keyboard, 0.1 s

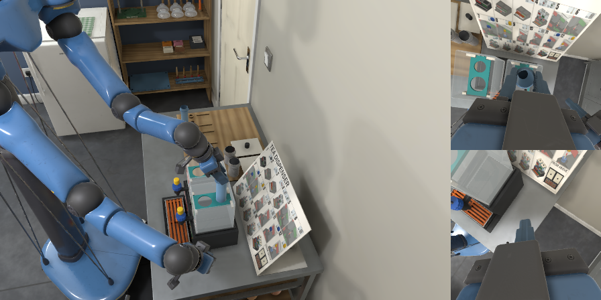R -26 994 538, 31 82 48, 84 0 -54, 0. L 13 853 754, 46 88 10, 21 0 -98, 35. Base. Camera 1194, 2 70 72, 100 -3 0

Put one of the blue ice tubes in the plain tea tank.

L> f12 x5
